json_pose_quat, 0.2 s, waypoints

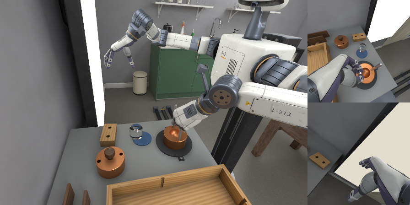R 635 -104 273, 0 0 -100, 100 0 0, 96, tips 15 -12 123, 21 106 124, 4 106 125, -13 107 122, -28 104 102. L 418 206 170, -34 -51 -79, -93 7 36, 8, tips 15 -37 124, 24 -57 126, 7 -63 125, -10 -40 65, -21 -40 59. Camera 655 618 529, -22 -81 -54, -97 22 7
{"right": {"position": [0.635, -0.104, 0.273], "rotation": [0.000, 0.707, 0.707, 0.000], "gripper": 0.096, "thumb": [0.015, -0.012, 0.123], "index": [0.021, 0.106, 0.124], "middle": [0.004, 0.106, 0.125], "ring": [-0.013, 0.107, 0.122], "little": [-0.028, 0.104, 0.102]}, "left": {"position": [0.418, 0.206, 0.170], "rotation": [0.317, 0.680, -0.659, 0.058], "gripper": 0.008, "thumb": [0.015, -0.037, 0.124], "index": [0.024, -0.057, 0.126], "middle": [0.007, -0.063, 0.125], "ring": [-0.010, -0.040, 0.065], "little": [-0.021, -0.040, 0.059]}}

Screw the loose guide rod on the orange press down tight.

{"right": {"position": [0.636, -0.104, 0.272]}, "left": {"position": [0.419, 0.206, 0.170], "rotation": [0.326, 0.564, -0.759, 0.008], "gripper": 0.000, "thumb": [0.017, -0.053, 0.118], "index": [0.022, -0.046, 0.122], "middle": [0.006, -0.055, 0.122], "ring": [-0.010, -0.040, 0.063], "little": [-0.021, -0.040, 0.056]}}
